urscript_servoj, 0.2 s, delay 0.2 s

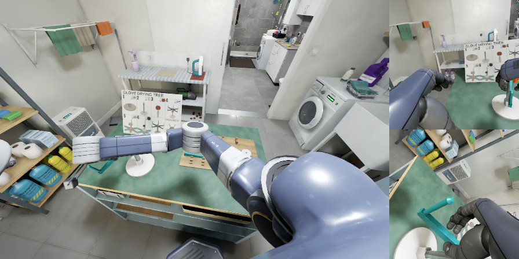R joints -7 75 -76 72 31 -81 32, 565 107 1060, 24 -32 -92, 81 58 1, 21, tips 15 29 124, 24 65 126, 7 65 125, -10 41 60, -22 40 55. L joints 5 106 108 83 -56 -112 -87, 515 351 1168, 15 -58 -80, -92 21 -32, 96, tips 15 12 123, 21 -106 124, 4 -106 125, -13 -107 122, -28 -104 102. Torso joints 666. Base. Camera 106 -40 1532, 63 -36 -69, -50 -87 0
servoj([-0.1150, 1.3169, -1.3240, 1.2507, 0.5494, -1.4122, 0.5584]) # right
rq_move(200) # right
set_thumb([0.015, 0.029, 0.124]) # right
set_index([0.024, 0.065, 0.126]) # right
set_middle([0.007, 0.065, 0.125]) # right
set_ring([-0.010, 0.041, 0.060]) # right
set_little([-0.022, 0.040, 0.055]) # right
servoj([0.0928, 1.8506, 1.8810, 1.4489, -0.9747, -1.9605, -1.5135]) # left
rq_move(0) # left
set_thumb([0.015, 0.012, 0.123]) # left
set_index([0.021, -0.106, 0.124]) # left
set_middle([0.004, -0.106, 0.125]) # left
set_ring([-0.013, -0.107, 0.122]) # left
set_little([-0.028, -0.104, 0.102]) # left
set_torso([0.666])
set_base([0.000, 0.000, 0.0000])

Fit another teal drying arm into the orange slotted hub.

servoj([-0.1149, 1.3217, -1.3198, 1.2547, 0.5526, -1.4196, 0.5565]) # right
rq_move(199) # right
set_thumb([0.015, 0.028, 0.124]) # right
set_ring([-0.010, 0.041, 0.063]) # right
set_little([-0.021, 0.040, 0.059]) # right
set_base([0.000, 0.000, 0.0001])
